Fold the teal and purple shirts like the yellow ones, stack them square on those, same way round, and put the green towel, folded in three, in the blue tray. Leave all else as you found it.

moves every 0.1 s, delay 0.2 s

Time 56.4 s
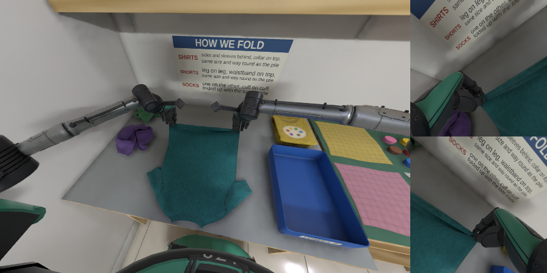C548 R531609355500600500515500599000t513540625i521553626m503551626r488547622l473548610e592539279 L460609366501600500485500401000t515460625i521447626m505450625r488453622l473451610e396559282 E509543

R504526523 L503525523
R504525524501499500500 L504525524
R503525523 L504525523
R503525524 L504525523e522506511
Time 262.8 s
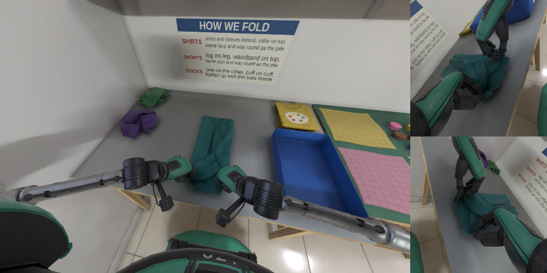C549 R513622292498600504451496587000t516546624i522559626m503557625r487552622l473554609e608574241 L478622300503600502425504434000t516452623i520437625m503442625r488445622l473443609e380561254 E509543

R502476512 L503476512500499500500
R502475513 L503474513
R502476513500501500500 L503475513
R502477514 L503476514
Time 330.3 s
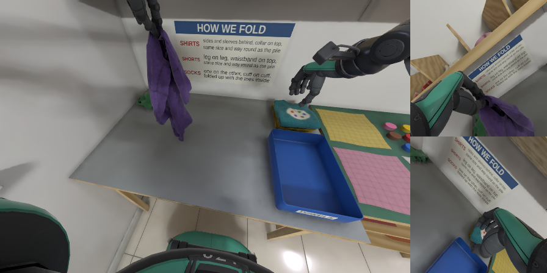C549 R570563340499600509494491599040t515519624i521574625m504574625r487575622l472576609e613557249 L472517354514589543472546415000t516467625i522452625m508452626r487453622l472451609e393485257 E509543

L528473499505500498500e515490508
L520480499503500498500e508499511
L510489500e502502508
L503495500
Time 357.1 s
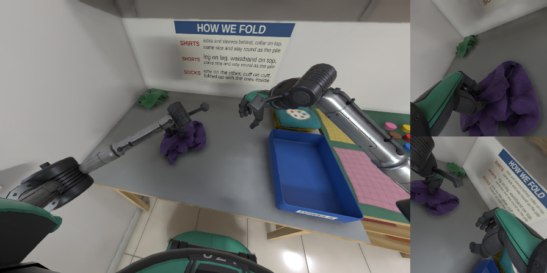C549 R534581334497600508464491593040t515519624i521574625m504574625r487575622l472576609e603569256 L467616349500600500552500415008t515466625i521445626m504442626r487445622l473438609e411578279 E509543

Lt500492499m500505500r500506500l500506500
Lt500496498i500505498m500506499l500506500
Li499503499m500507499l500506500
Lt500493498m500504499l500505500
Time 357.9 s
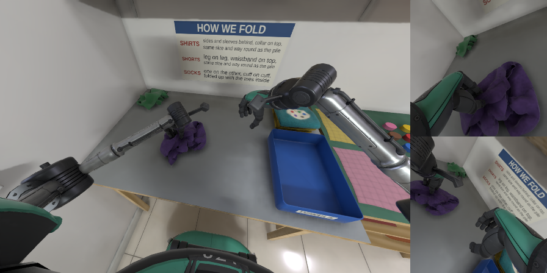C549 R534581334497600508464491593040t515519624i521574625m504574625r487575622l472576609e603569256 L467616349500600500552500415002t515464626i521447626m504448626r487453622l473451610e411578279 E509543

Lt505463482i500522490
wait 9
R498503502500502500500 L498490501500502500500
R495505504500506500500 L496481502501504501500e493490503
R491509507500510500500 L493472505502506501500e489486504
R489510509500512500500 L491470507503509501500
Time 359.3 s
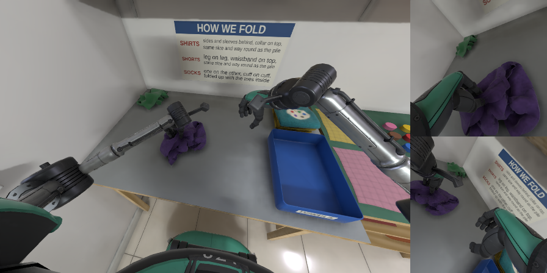C549 R533581334497600508465491593040t515519624i521574625m504574625r487575622l472576609e602569256 L467613349500600500551500414001t515463625i520447626m504448626r487452622l473451610e409577280 E509543

R489512509500512500500 L487476511503512501500
R489510509500512500500 L484483515503514501500
R489509507500511500500 L480490518503515501500
R489509507499511500500 L478493521503516501500
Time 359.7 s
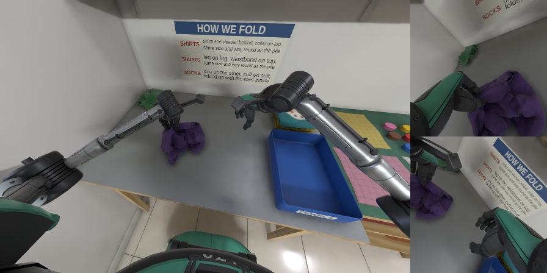C549 R529586338499600508481492598040t515519624i521574625m504574625r487575622l472576609e596572260 L463604353499600504539504408001t515463625i520446626m504448626r487452622l473451610e403572280 E509543

R489509507499511500500 L477496522504516501500
R488509508499511500500 L477497523504516501500
R487510508500512500500 L478502524504516500500
R486511509500513500500 L478508525504515500500
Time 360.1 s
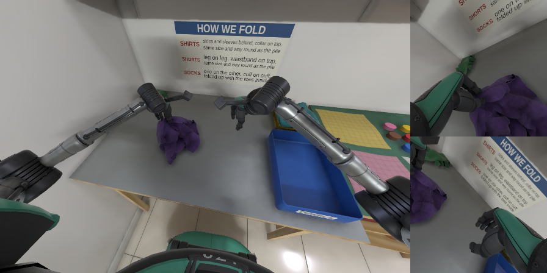C549 R525590341500600507496493600040t515519624i521574625m504574625r487575622l472576609e589574265 L454601362498600509518509402001t516463625i520446627m504448626r487453622l473451610e395567276 E509543

R484513510499513500500 L477515525504515500500
R483512510499513500500 L478520525504515500500
R486510508499511500500 L481518521504513499500
R490507506500508500500 L487514516503509499500
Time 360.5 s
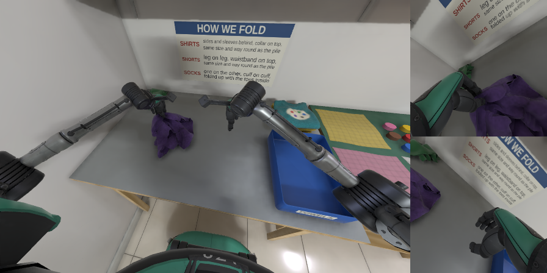C549 R519595344501600506514494599040t515519624i521574625m504574625r487575622l472576609e579576269 L445605372500599514496514401000t516462625i520446627m504448626r487453622l473451610e392564274 E509543

R495504503 L493507508502505500500
hold
hold
hold
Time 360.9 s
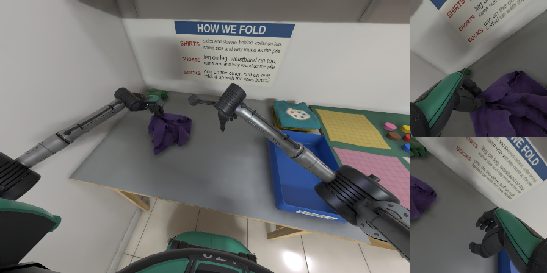C549 R515597346501600505523495597040t515519624i521574625m504574625r487575622l472576609e575576271 L441609378503599517485517403000t516462625i520446627m504448626r487453622l473451610e392564273 E509543

hold
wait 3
Rt500501500i500499500m500499500r500499500l500499500 Lt502468485i499519492m500508496r500498500l499498500
Lt500488494i500504498m500496499r500489501l498490501
Lt499510499i500487500m500487500r499479502l498478501
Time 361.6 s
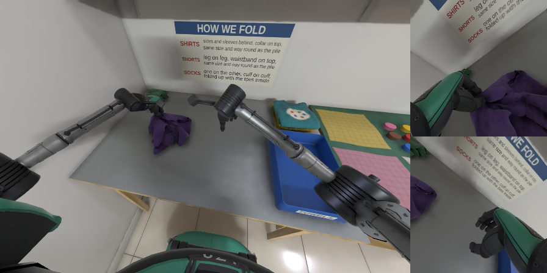C549 R515597346501600505523494597040t515519624i521574625m504574625r487575622l472576609e575576271 L441610378503598517485517403000t517462625i521446627m504448626r487452622l473451610e391564273 E509543

Lt498519500i499485499m501482500r500475500l500477500
Lt498522500i499480498m501485499r501483499l501486499
Lt499513500i500488499m500489500r501491498l502493499
Ll501496499
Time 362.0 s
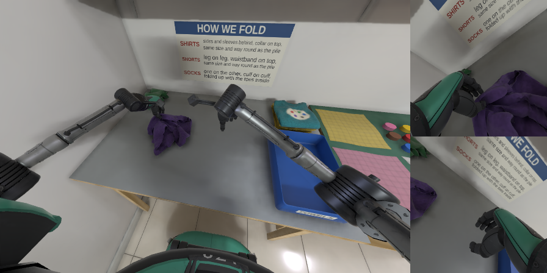C549 R515597346501600505523494597038t515520624i521573625m504573625r487574622l472576609e575576271 L441610378503598517485517403031t515477625i521431626m504431625r487428623l471427610e391564273 E509543

Lt500499500i500499500
Lt500499500i500501500
hold
hold
hold
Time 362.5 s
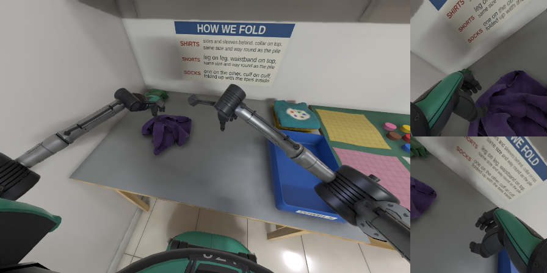C549 R515597346501600505523494597038t515520624i521573625m504573625r487574622l472576609e575576271 L441610378503598517485517403040t515481624i521426625m504426626r487425622l473423609e391564273 E509543

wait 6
R497500502500499500500 L499495500500501500500
R491501505500496500500e497496505 L498486499500503500500
R482502509500492500500 L495475497500507500500
R474503513500487500500 L492468495500510500500
R468503517500485500500 L488467494499512500500
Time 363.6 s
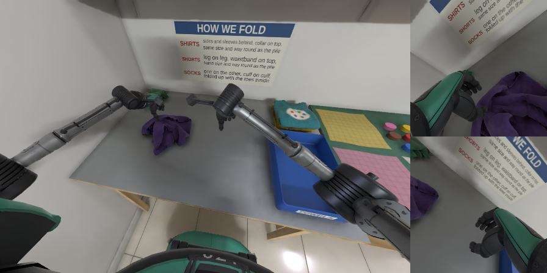C549 R512598348501600505518495598038t515520624i521573625m504573625r487574622l472576609e573575272 L440605377503598517481517403040t515481624i521426625m504426626r487425622l473423609e390562273 E509543

R466506519500484500500 L485471492498513500500e486478493
R464508521501483500500 L482477489498514500500
R464510522501483500500 L481481488498514500500
R464512522501484500500 L482483487498514501500
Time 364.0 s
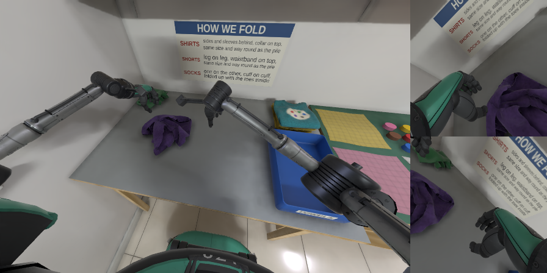C549 R499600356500600505496495600038t515520624i521573625m504573625r487574622l472576609e565572276 L435593374506599515464516408040t515481624i521426625m504426626r487425622l473423609e384554270 E509543

R464514521500484501500e473488510 L483485488498513501500
R464518520500485501500e474482512 L485486488498512501500
R466522520501486501500e473478512 L486488488498512501500
R470521518501488500500e472479509 L489490489498511501500
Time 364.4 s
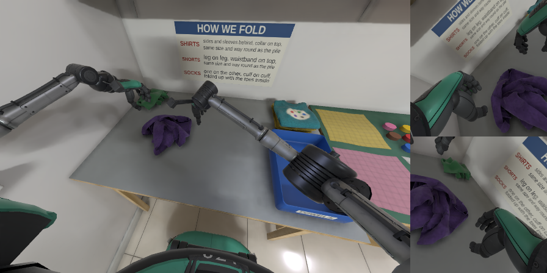C549 R484606364499600504474496597038t515520624i521573625m504573625r487574622l472576609e554567281 L428587369507599512448513415040t515481624i521426625m504426626r487425622l473423609e380549266 E509543

R477517514501490501500e474482506 L490492491498508500500
R485510509501493501500e482488503 L494495494498505500500
R494504504
hold
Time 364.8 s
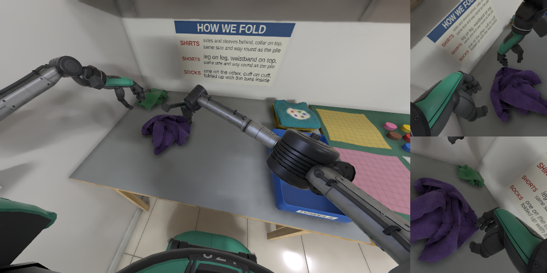C549 R475613370498600504461495592038t515520624i521573625m504573625r487574622l472576609e544559284 L424583365507599509438511422040t515481624i521426625m504426626r487425622l473423609e379547265 E509543

hold
hold
R500504500
R500508501500499500500e497498500
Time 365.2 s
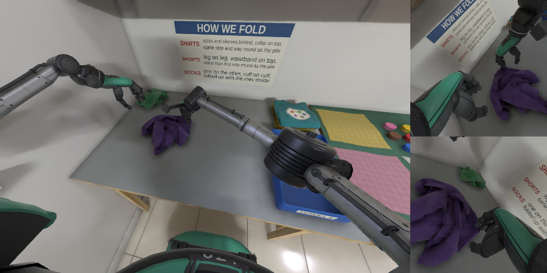C549 R474613370498600505460495592038t515520624i521573625m504573625r487574622l472576609e543559284 L424583365507599508438511422040t515481624i521426625m504426626r487425622l473423609e379547265 E509543

R500514501e496497501
R500516501500498500500e495497501
R500519500500498500500e494499500
R500519501500498500500e492498499
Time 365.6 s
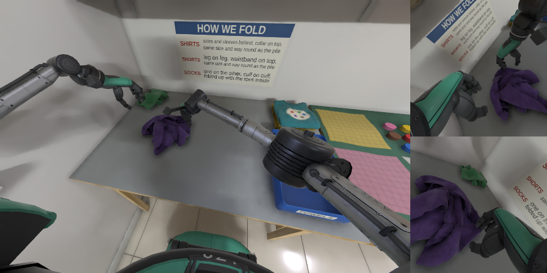C549 R474618371498600505459495591038t515520624i521573625m504573625r487574622l472576609e542558284 L424583365507599508438511422040t515481624i521426625m504426626r487425622l473423609e379547265 E509543

R500519501e491500498
R500519500e490502497
R500515500
R500511500
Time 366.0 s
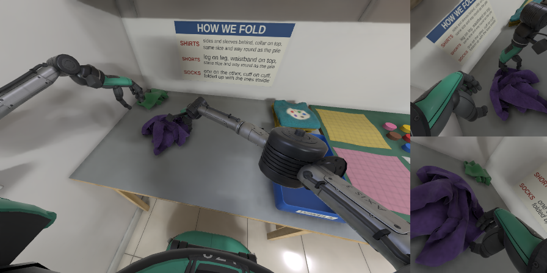C549 R474626371498600505457495590038t515520624i521573625m504573625r487574622l472576609e538558283 L424583365507599508438511422040t515481624i521426625m504426626r487425622l473423609e379547265 E509543

R500506500
hold
R501504500
Rr500500499
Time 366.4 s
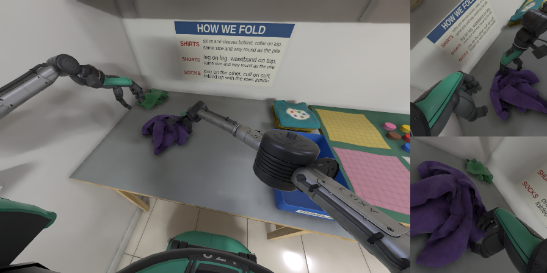C549 R474628371498600505457495590037t515521624i521573625m504573625r487574622l472576609e535559283 L424583365507599508438511422040t515481624i521426625m504426626r487425622l473423609e379547265 E509543

hold
Rt501504500i500496500m500496500r500495500l500495500 L500500500
Rr500496500
Ri500496500m500496500r500496500l500495500
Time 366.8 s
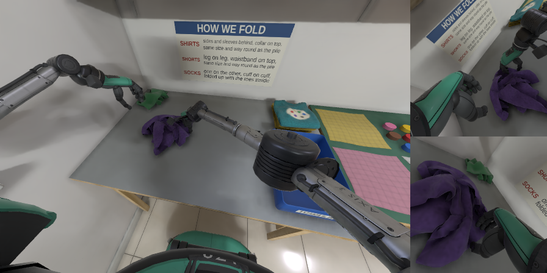C549 R474628371498600504457495590037t514521624i521573625m504573625r487573621l472575609e536559283 L424583365507599508438511422040t515481624i521426625m504426626r487425622l473423609e379547265 E509543

Rt501504500i500496500m500496500r500495500l500495500
Ri500496500m500496500l500495500
Rt501504500i500495500m500496500r500496500l500495500
Rt501505500i500495500m500496500r500495500l501494500
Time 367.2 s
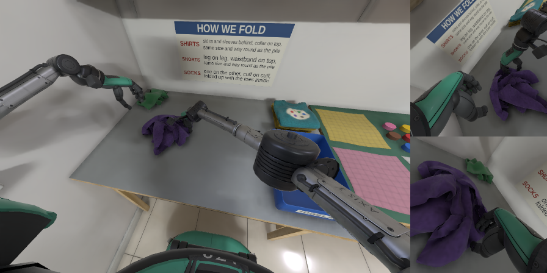C549 R474628371498600504457495590030t514522624i521567625m504567625r487567621l472568609e536559283 L424583365507599508438511422040t515481624i521426625m504426626r487425622l473423609e379547265 E509543

Ri500495500m500496500r500495500l501494500
Rt501506500i500495500m500496500r500495500l500494500
Rt501506500i500495500m500496500r500495500l500495500
Rt501506500i500495500m500496500r500495500l500494500
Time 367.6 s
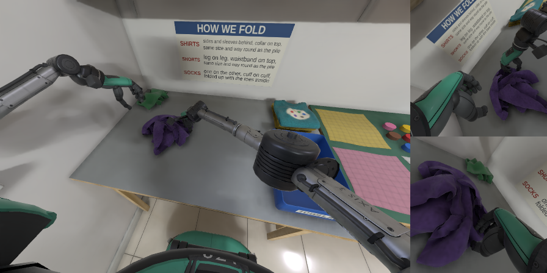C549 R474628371498600504457495590023t514524624i521561625m504562625r487561622l473561609e536559283 L424583365507599508438511422040t515481624i521426625m504426626r487425622l473423609e379547265 E509543

Rt501506500i500495500m500496500r500495500l500494500
Rt500507500i500494500m500496500r500495500l500494500
Rt500507500i500494500m500496501r500495500l500494500
Rt500508499i500494499m500496500r500495500
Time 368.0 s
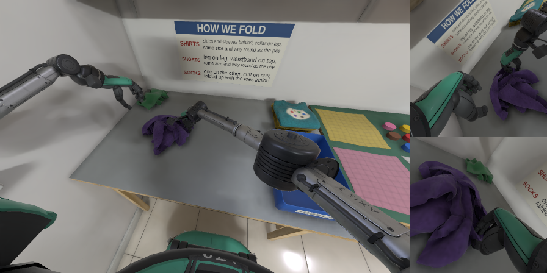C549 R474628371498600504457495590013t515528625i521556626m504557625r487555622l472553610e536559283 L424583365507599508438511422040t515481624i521426625m504426626r487425622l473423609e379547265 E509543

Rt501508499i500493499m500495500r500495500
Rt501508500i500494499m500494500r500495500
Rt501507500m500495500
Rt501508500m500494500
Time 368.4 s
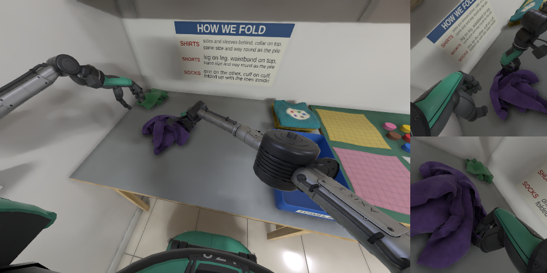C549 R474628371498600505457495590003t514533625i521550626m504552626r487549622l472549610e536559283 L424583365507599508438511422040t515481624i521426625m504426626r487425622l473423609e379547265 E509543

Rt501511497i499495498m500497498
Rt503524491i498489495m501493496
Rt504536484i498483492m501490494
Rt505539482i498482491m501489495
Ri499482491
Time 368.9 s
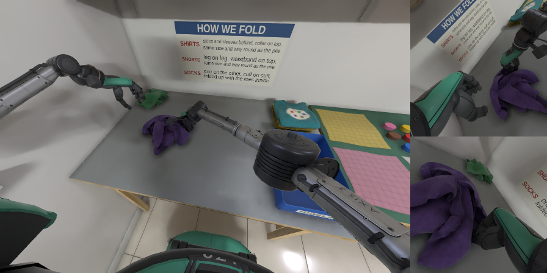C549 R474628371498600505457495590000t514534626i520548625m504549625r487547622l472549610e536559283 L424583365507599508438511422040t515481624i521426625m504426626r487425622l473423609e379547265 E509543

hold
hold
R502499501501498500500 L501503503500497500500t500495500i500505500m500505500r500505500l500505500
R504492501501497500500 L503506506500494500500t501492499i500504499m500503499
R507484502501495501500 L505510510500490500500t500498500i500501500m500502500r500502500l500502500
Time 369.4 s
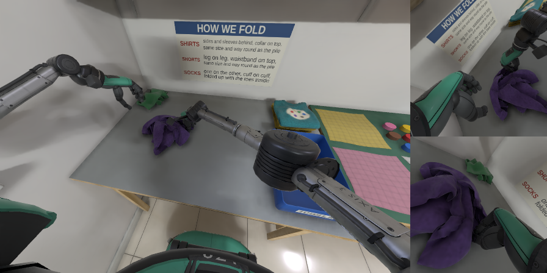C549 R474628371498600505457495590000t514536626i521549625m503549626r487547622l472549610e536559283 L424583365507599508438511422040t515481624i521426625m504426626r487425622l473423609e379547265 E509543

R510478502501493501500 L507512512500487500500t500497500i500501500m500502500r500502500l500501500
R518478502501490501500 L509514513500485501500t501489497i500506499m500504499
R524481503501488501500e531493505 L510514514500485501500t500499500i500500501m500501500
R530487505501488501500e531492504 L511515515499485501500t500493498i500504499m500503499
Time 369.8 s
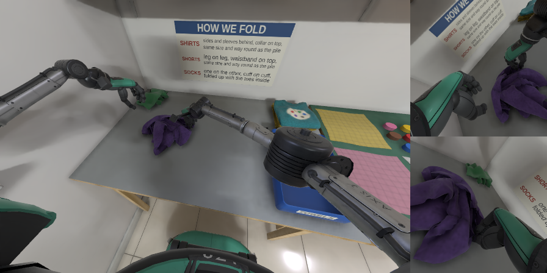C549 R477622372497600506450493586000t515536625i521550625m503548626r487547622l472549610e546558285 L426587369506599509451510414031t515475624i521429625m504430625r487429622l473427609e381549267 E509543

R533492505501488501500 L510516515499485500500t499506502i500498501m500499501
R535496504501488501500 L510517514499485501500
R534498503501489501500 L509516513499485501500
R529500502501491501500 L507514510499488501500
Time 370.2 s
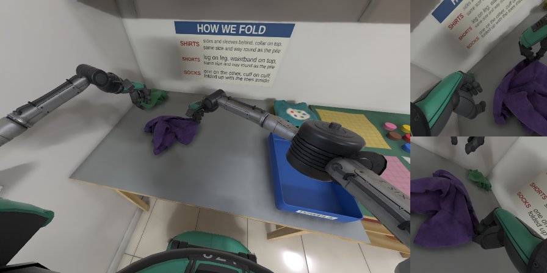C549 R489617373494600507436491577000t515537625i521550625m503548626r487547622l472549610e558556285 L430594375503600508469509405025t515471624i521432625m504432625r487430622l473428609e386554272 E509543

R521500501500494500500 L505511508500491500500t500501500
R511500500500497500500 L502506504500495500500
hold
hold
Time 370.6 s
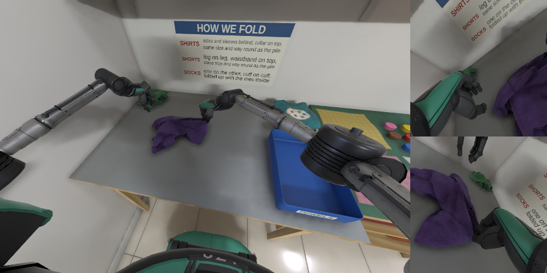C549 R499617374493599508428490569000t515537625i521550625m503548626r487547622l472549610e563558284 L432599379502600507484507401029t515475625i521431626m504431626r487430622l473428609e390557276 E509543

hold
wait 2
L504503501499497500500
L508507502497494500500
L515512504495490500500
